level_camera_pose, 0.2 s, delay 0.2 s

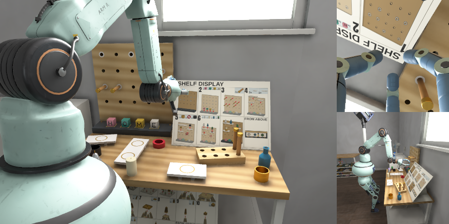R 34 258 1017, 36 21 91, -92 -12 38, 33, tips 0 -24 147, 21 12 147, -21 12 146. Base. Camera 502, -1 33 94, 100 2 0
R509565504536521591408488538033t500500500i500500500m500500500 B500500500

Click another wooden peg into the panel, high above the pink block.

R534579495552548570426485565033i500500499
